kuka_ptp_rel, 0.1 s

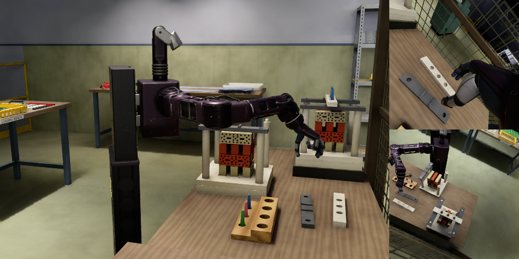R joints 97 80 -94 103 66 -65 47, 500 -409 212, 0 0 -100, 95 -32 0, 53, tips 13 7 105, 19 72 105, 5 72 105, -8 34 55, -18 32 50. Torso joints 643. Base. Camera -205 -1604 586, 24 95 -21, 97 -24 0

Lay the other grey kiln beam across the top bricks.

PTP_REL {A1 -1.43, A2 -0.39, A3 -2.87, A4 -0.19, A5 -3.21, A6 3.03, A7 4.12}
SET_torso({t1 -0.9})
